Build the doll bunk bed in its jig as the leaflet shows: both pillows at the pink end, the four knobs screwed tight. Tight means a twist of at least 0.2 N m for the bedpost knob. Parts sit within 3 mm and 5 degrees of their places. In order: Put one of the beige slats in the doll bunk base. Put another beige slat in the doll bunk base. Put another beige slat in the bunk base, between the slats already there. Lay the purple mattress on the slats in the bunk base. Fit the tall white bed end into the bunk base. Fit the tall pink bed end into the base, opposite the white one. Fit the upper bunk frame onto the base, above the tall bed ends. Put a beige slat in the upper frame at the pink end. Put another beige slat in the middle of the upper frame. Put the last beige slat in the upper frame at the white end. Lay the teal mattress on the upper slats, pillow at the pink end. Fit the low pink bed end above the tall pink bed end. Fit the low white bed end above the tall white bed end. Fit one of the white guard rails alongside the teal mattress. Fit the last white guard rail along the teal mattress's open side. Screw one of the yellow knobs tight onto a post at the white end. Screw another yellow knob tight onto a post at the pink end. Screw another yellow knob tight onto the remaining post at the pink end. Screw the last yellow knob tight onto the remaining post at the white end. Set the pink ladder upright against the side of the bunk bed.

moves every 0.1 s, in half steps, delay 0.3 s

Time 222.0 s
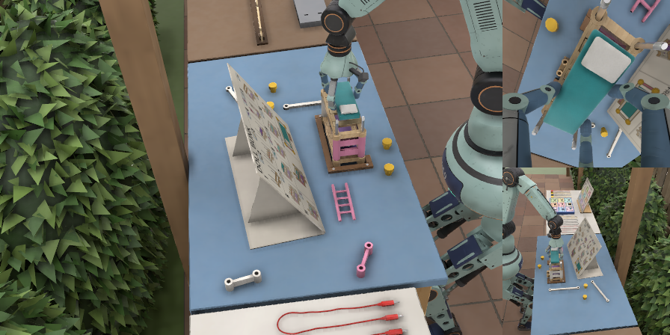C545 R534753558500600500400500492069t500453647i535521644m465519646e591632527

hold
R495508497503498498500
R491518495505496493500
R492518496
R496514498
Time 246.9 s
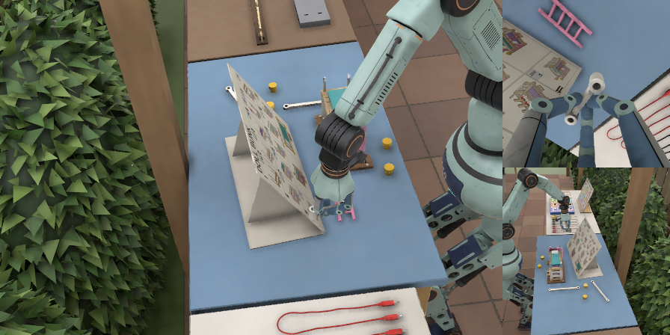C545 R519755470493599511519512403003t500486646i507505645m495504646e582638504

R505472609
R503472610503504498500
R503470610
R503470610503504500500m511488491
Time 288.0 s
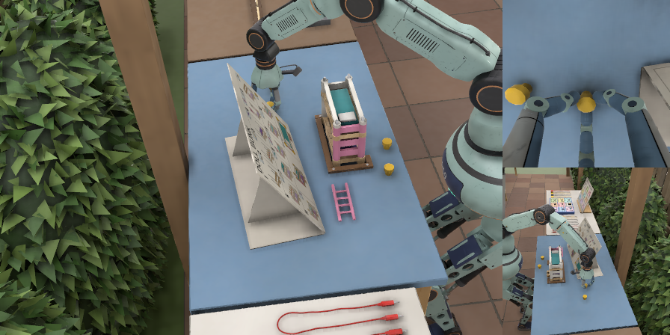C545 R486784596500600500451500413020t500481646i516509646m485509646e549675556

R512436493500466500500
R526416487502452499500
R541408478502444499500
R558412470499442498500
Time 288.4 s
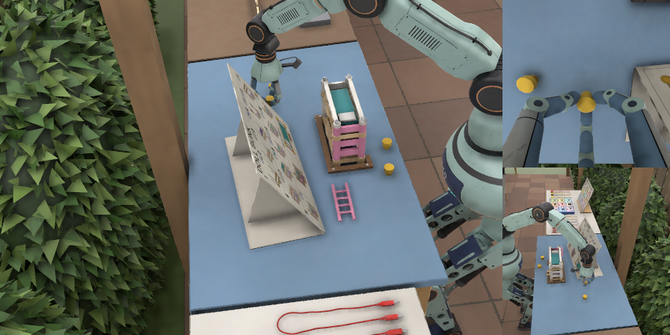C545 R487775595500600500464500407020t500481646i516509646m485509646e552669554

R568422464499440498500
R576430457499440498500
R581436454500440497500
R582440455500442497500
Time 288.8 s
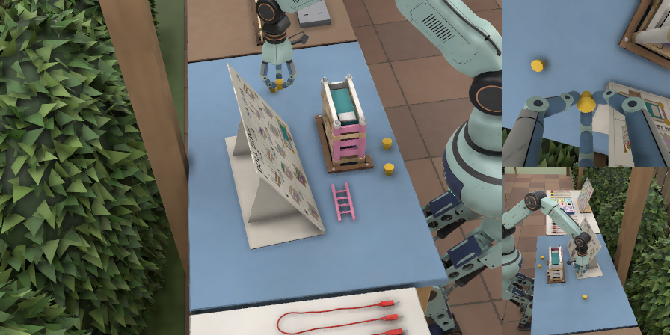C545 R499756589499600500506500400020t500481646i516509646m485509646e564653547

R582444455499442498500
R579452458499446498500
R562472466500460497500
R540496476500476497500
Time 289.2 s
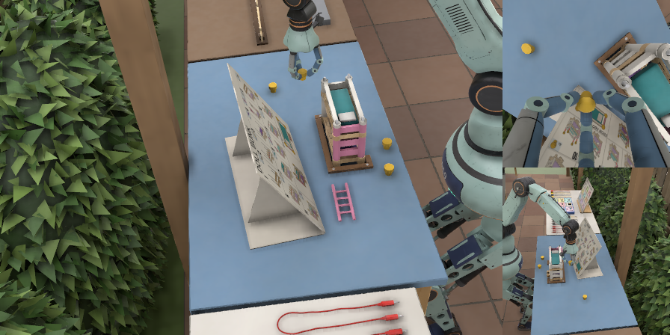C545 R516743579499600500548501413020t500481646i516509646m485509646e580638536

R518508488499490498500
R508506497
hold
hold
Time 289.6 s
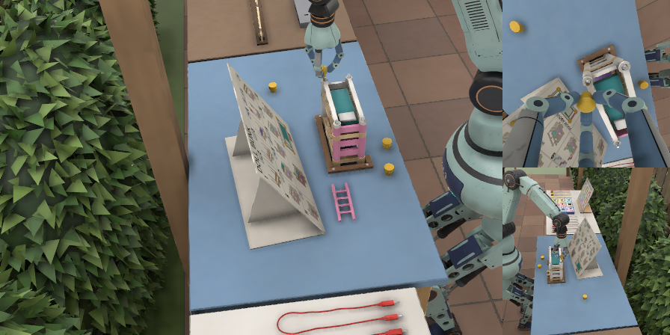C545 R525740574500600500565501424020t500481646i516509646m485509646e588634531

hold
R501504507500498500500
R504506515500494500500
R505508519500494500500
R505506516500496500500
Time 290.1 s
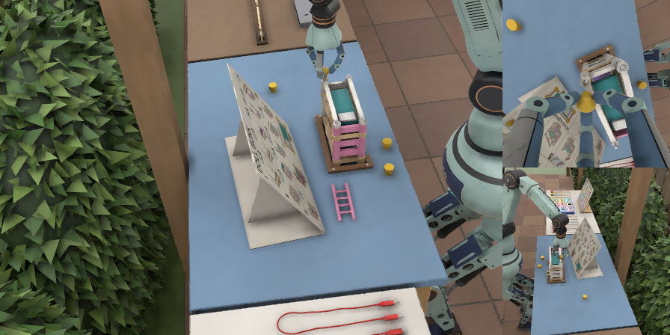C545 R526740574500600500565500424020t500481646i516509646m485509646e588634531

R502506509
R500506503
R500506500
R500508500
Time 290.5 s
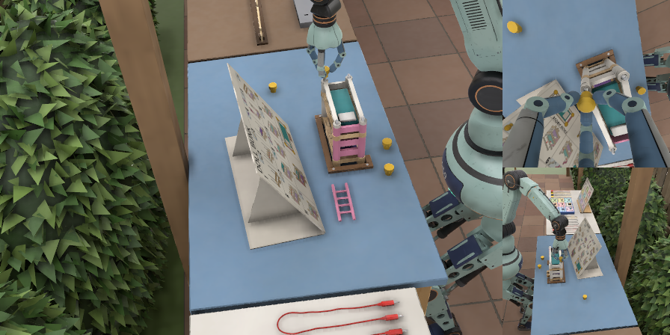C545 R527742577500600500568500427020t500481646i516509646m485509646e587634533

R500510500
R500512500
R500510500
R500508500
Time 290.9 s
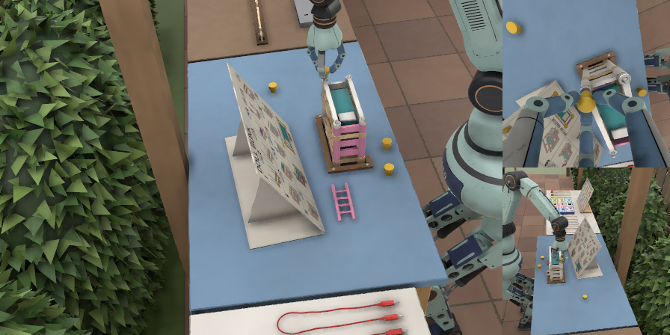C545 R527743577500600500568500427020t500481646i516509646m485509646e586635533

Rm513491493
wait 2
R500506500500522500500i486491493m512492493
R500504500500550500500
R500504500500578500500t500510495i487492493m511493494
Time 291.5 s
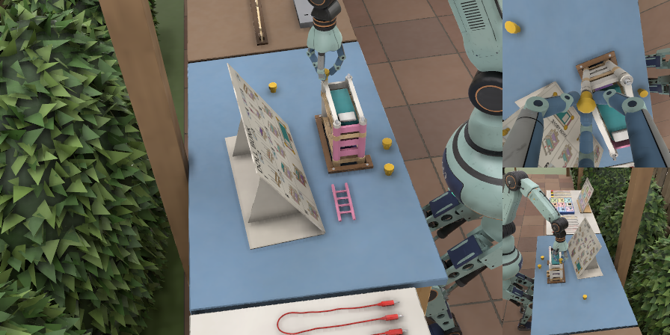C545 R527744577500600500568500427020t500482646i516509646m485509646e586635533

R500504500499600498500
R500504500497610500500t500510496i487492494
R500504500498612501500
R501504502500614500500
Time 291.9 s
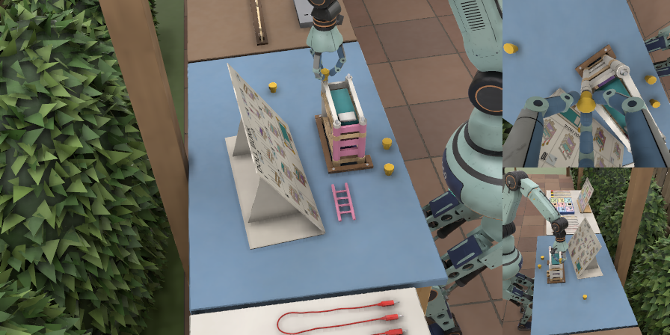C545 R527744577500600500532500405021t500481646i516509646m485509646e586635533

R501504502500612500500
R500504500500612500500
R500504500498612501500
R501506502498612501500
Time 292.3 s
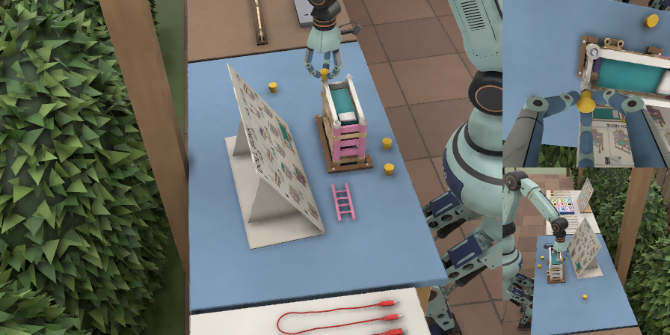C545 R527744577500600500451500413021t500481646i516509646m485509646e586635533

R501506502500612500500
R500504500499612498500
R500504500498614501500
R501506502498614501500
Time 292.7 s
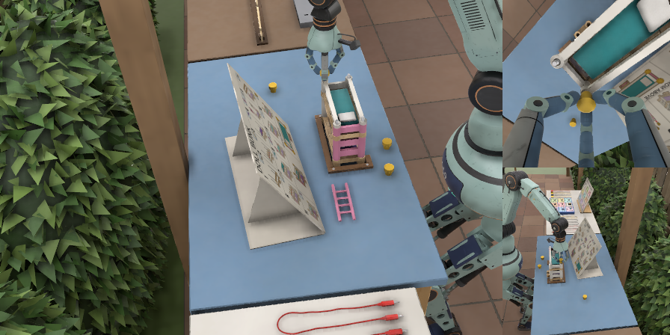C545 R527744578500600500403500477021t500481646i517509646m485509646e586635533

R502506499500612500500m510492495
R500504500500612500500
R502504499500612500500
R502506499498610501500
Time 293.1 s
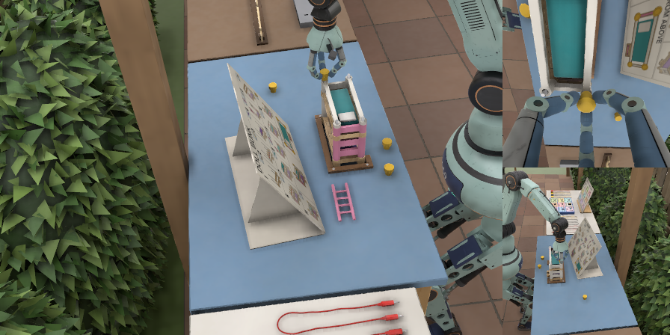C545 R527744578500600500412500547021t500481646i517509646m485509646e586635534

R502506499498612501500
R502504499500612500500
R500506500500614500500
R500506500500612500500
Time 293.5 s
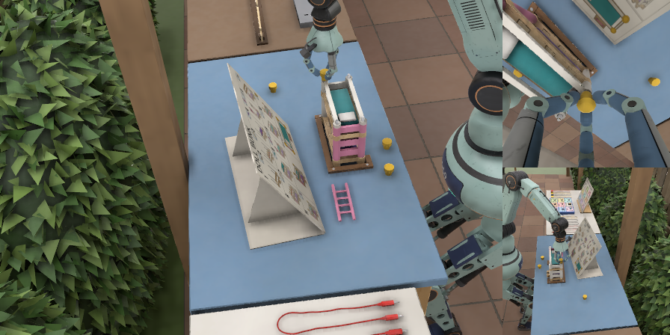C545 R527745578500600500485500599021t500481646i516509646m485509646e586635533

R502504499500612500500
R500506500500612500500
R500506500498612501500
R500506500498610501500
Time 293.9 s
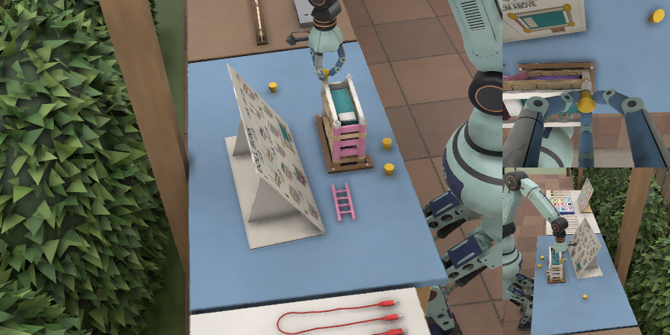C545 R527745577500600500555500584021t500481646i516509646m485509646e586635533

R500506500500610500500
R500506500499602498500
R500506500500584500500
R500506500500552500500
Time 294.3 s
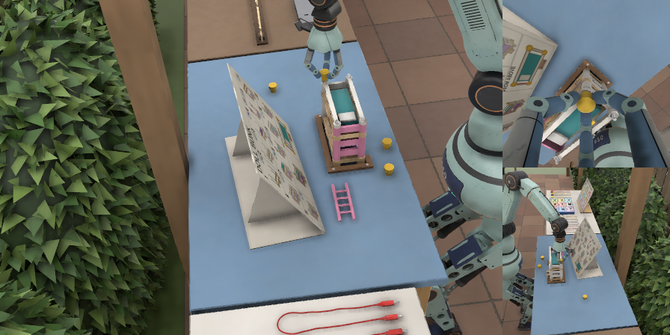C545 R527745577499600500599501517021t500481646i516509646m485509646e586635533

hold
hold
hold
R500506500500494500500t500505498i494496497m505496498
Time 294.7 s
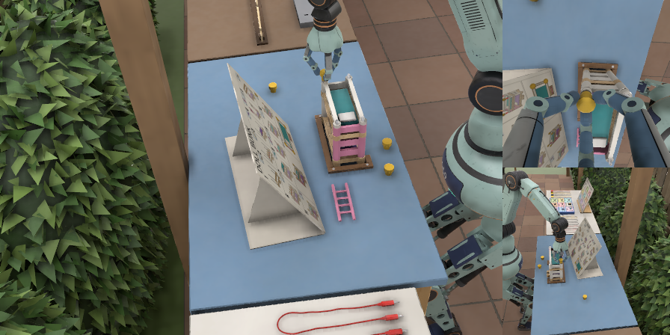C545 R527745577500600500591501458021t500481646i516509646m485509646e586635533

R500504500500486500500t500501500i499500500m501500500
R500504500499466498500t500498500i502501500m498501500
R500504500499442498500t500496500i504502500m497502500
R500502500500414500500i503501500
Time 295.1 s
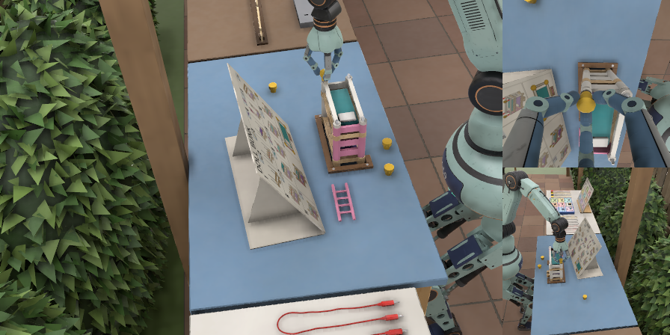C545 R527745577499600500592501460021t500481646i516510646m484508646e586635533

R501498502500394500500
R501496502500386500500i501500500m498502500
R501498502500384500500t500499500i501500500m498502500
R500498500500382500500i501501500
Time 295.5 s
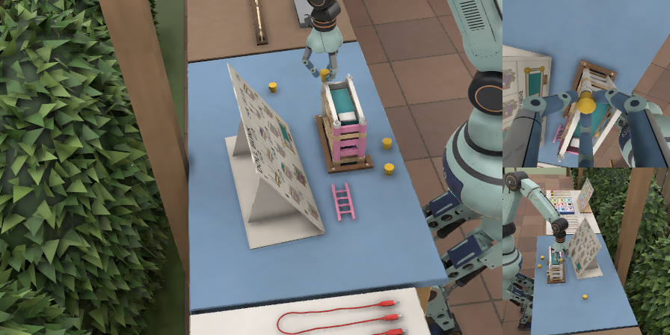C545 R527745577500600500599500510029t500477646i520512646m481510646e586635534

R498498501500384500500i501501500
R498500501500386500500
R500502500500384500500m499500500
R500500500500384500500
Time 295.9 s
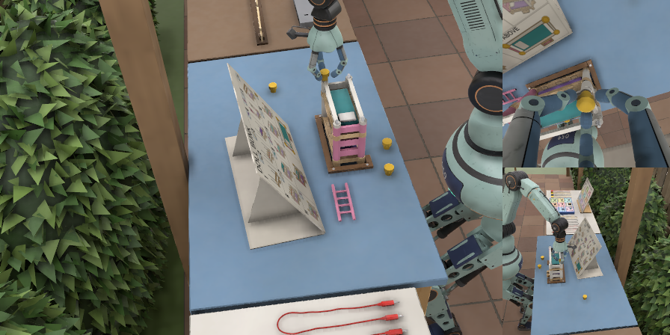C545 R527744577500600500556500583031t500476646i520512646m480512646e586635534

R500500500500382500500
R500500500500384500500
R499500498500386500500
R499500498500384500500
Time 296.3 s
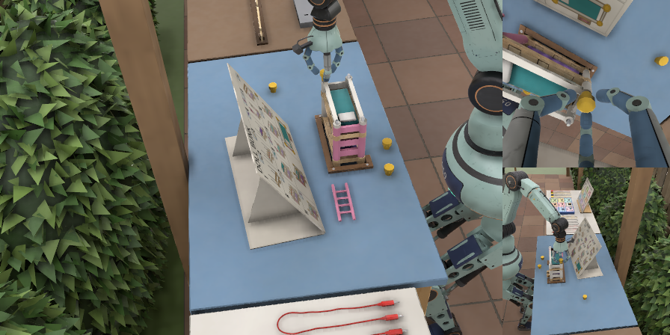C545 R527744578500600500472500596033t500476646i521512646m479512646e586635534

R500500500502384499500
R500500500502384499500
R500500500500384500500
R500500500500384500500
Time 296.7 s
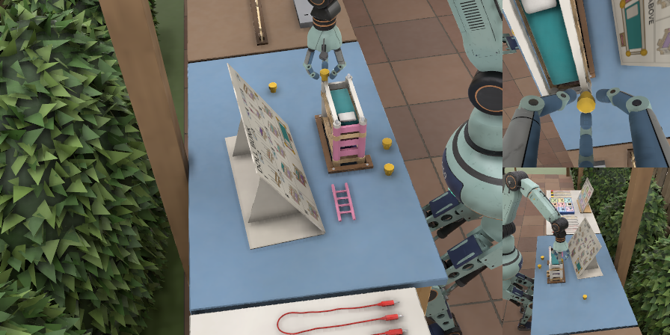C545 R527744577500600500414500551033t500476646i521512646m479512646e586635534

R500500500500384500500
R500500500500384500500
R500500500500382500500
R502500499502386499500
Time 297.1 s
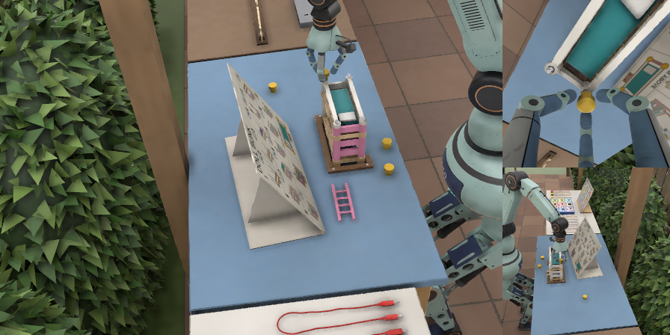C545 R527744577500600500410500457033t500476646i521512646m479512646e586635533

R502500499502384499500
R500500500500382500500
R500500500500384500500
R500500500500396500500
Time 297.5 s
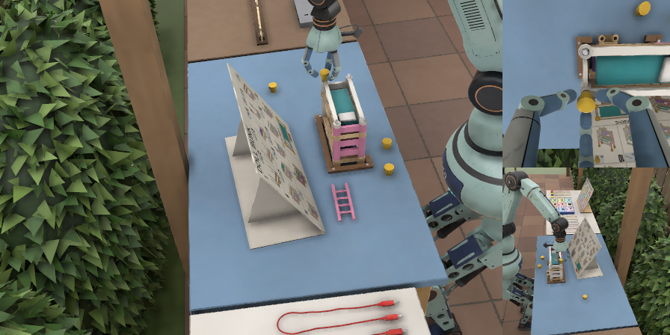C545 R527744577500600500464500407033t500476646i521512646m479512646e586635533

R500500500500414500500
R500500500500448500500
hold
hold
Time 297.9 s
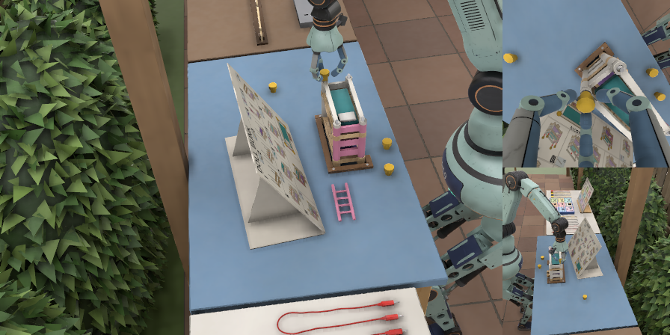C545 R527744577500600500553500415033t500476646i521512646m479512646e586635533

R500500500500500500500
hold
Rt500504500i497498500m504498500
R500500500500502500500
R500500500500504500500t500504500i497498500
R500500500500504500500t500504500i496498500m504498500
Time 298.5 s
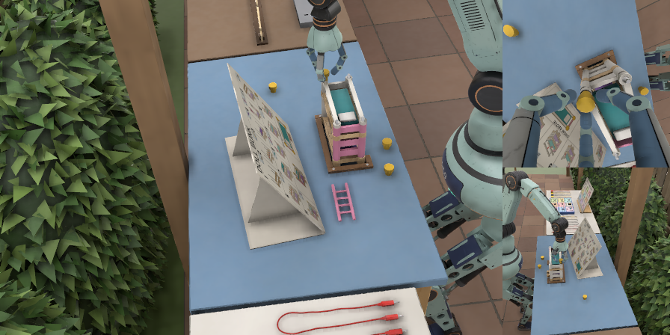C545 R527744577500600500565500424033t500476646i521512646m479512646e586635533

R500500500500506500500t500499500i496498500m504498500
R500500500500508500500t500499500i496498500
R500500500500510500500t500504498i496498498m504498498
R500502500500528500500t500509497i491495495m509495495
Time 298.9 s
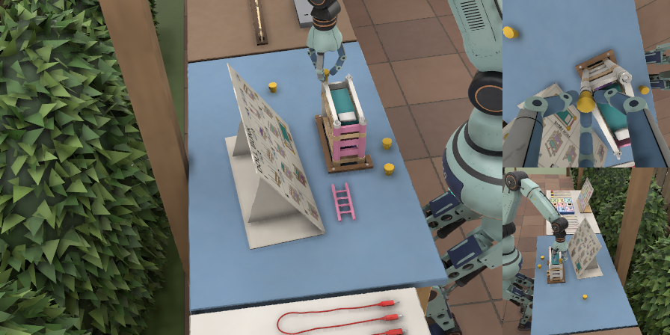C545 R527744577500600500563500422024t500480647i518510646m483510647e586635533

R500502500500550500500t500512495i487493492m513492492
R500500500500580500500
R500500500500604500500
R500502500500614500500t500510496m512492494
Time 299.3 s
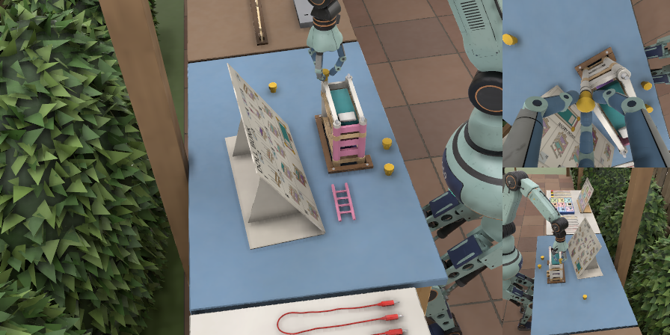C545 R527744577500600500554500416022t500480646i517509646m484510646e586635533

R500502500500616500500i487494494
R500502500500616500500
R500502500498616501500
R500502500498616501500
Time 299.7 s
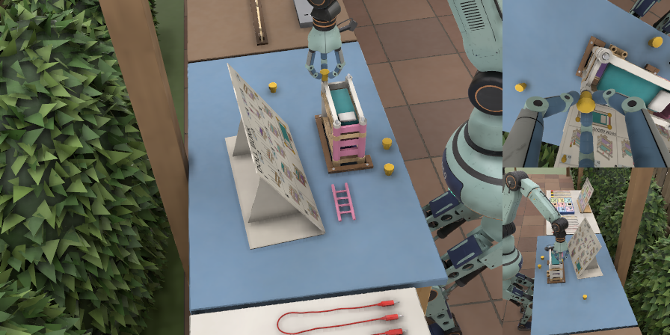C545 R527745577500600500475500403021t500481646i516509646m485510646e586635533

R500502500500616500500
R500502500500618500500
R500502500498616501500
R500502500498618501500
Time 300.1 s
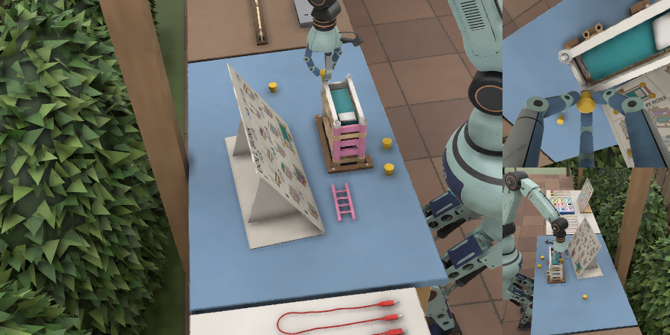C545 R527745577500600500415500447021t500481646i516509646m484510646e586635533

R500502500500616500500
R500502500500618500500
R500502500498616501500
R501502502498616501500
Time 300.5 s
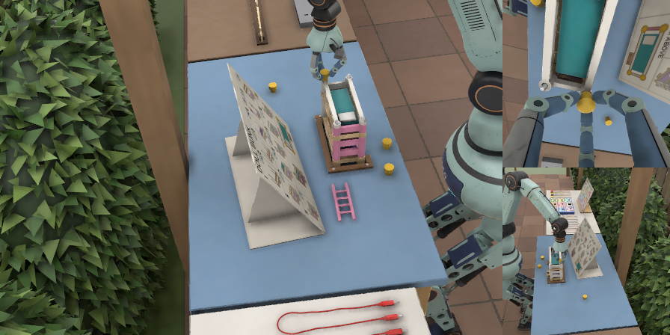C545 R527745577500600500409500542021t500482646i516510646m484510646e586635533

R501502502500616500500
R500502500500618500500
R500502500500618500500
R500502500500618500500
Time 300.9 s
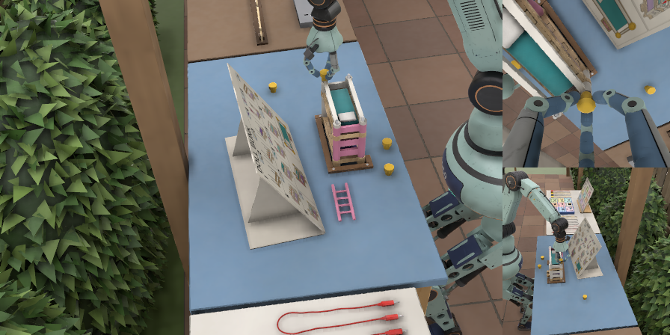C545 R527745578500600500463500593021t500482646i516509646m485510646e586635534

R500502500500616500500
R500502500500614500500
R501502502501616502500
R500502500501620502500i486495494
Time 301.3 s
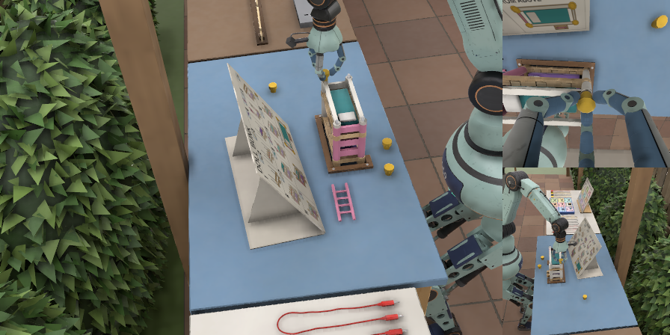C545 R527745577500600500549500587021t500481646i516509646m485510646e586635534

R500502500500616500500
R500502500498604501500
R500502500500588500500
R500502500500550500500
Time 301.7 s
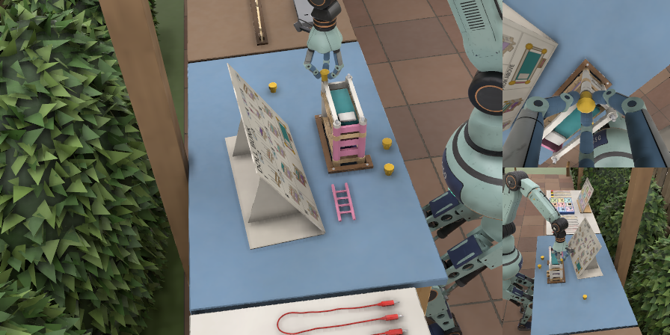C545 R527745577500600500600500508021t500481646i516510646m485510646e586635534

R500502500500518500500
hold
hold
R500502500500494500500t500508497i490496496m509494496
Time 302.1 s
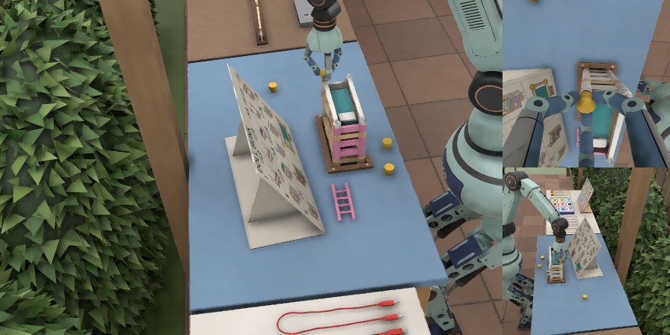C545 R527745577500600500591500458021t500481646i516510646m485510646e586635533

R500502500500484500500t500503499i497499499m503498499
R500502500500464500500t500499500i501500500m499501500
R500502500500440500500t500497500i503501500m498502500
R501502502500412500500t500496500i503501500m497502500
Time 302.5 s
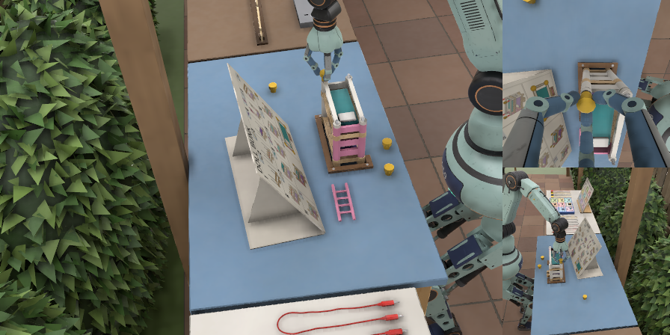C545 R527745577500600500591500459021t500481646i516510646m484509646e586635533

R501500502502394499500
R500498500502384499500i502501500
R498498501500382500500t500499500m498501500
R498498501500384500500t500499500
